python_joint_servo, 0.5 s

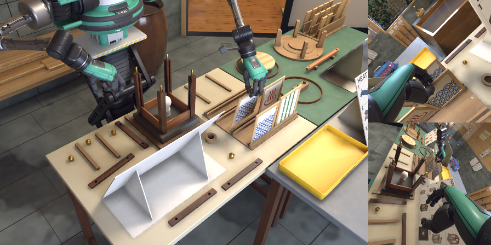R joints 79 79 -66 107 114 -72 -39, 433 -278 323, -1 0 -100, 41 91 -1, 38, tips 15 21 124, 24 73 125, 6 73 125, -10 40 66, -21 39 59. L joints 92 45 -101 81 70 -47 36, 627 214 192, -1 1 -100, -99 17 1, 0, tips 17 -45 121, 23 -61 124, 5 -58 123, -10 -41 66, -22 -39 60. Torso joints 324. Base. Camera 1241 -667 980, -55 49 -67, 66 75 1
right.servo_j([1.386, 1.382, -1.160, 1.876, 1.982, -1.256, -0.682])
right.gripper.move(0.038)
right.move_thumb(0.015, 0.021, 0.124)
right.move_index(0.024, 0.073, 0.125)
right.move_middle(0.006, 0.073, 0.125)
right.move_ring(-0.010, 0.040, 0.066)
right.move_little(-0.021, 0.039, 0.059)
left.servo_j([1.603, 0.791, -1.768, 1.413, 1.225, -0.813, 0.627])
left.gripper.move(0.000)
left.move_thumb(0.017, -0.045, 0.121)
left.move_index(0.023, -0.061, 0.124)
left.move_middle(0.005, -0.058, 0.123)
left.move_ring(-0.010, -0.041, 0.066)
left.move_little(-0.022, -0.039, 0.060)
torso.move(0.324)
base.move(0.000, 0.000, 0.000)

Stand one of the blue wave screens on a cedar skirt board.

right.servo_j([1.385, 1.383, -1.161, 1.877, 1.982, -1.255, -0.682])
right.move_thumb(0.015, 0.020, 0.124)
right.move_middle(0.005, 0.074, 0.125)
left.servo_j([1.661, 0.885, -1.640, 1.533, 1.553, -0.899, 0.111])
left.move_thumb(0.018, -0.060, 0.114)
left.move_index(0.021, -0.053, 0.121)
left.move_middle(0.004, -0.052, 0.119)
left.move_little(-0.021, -0.039, 0.060)
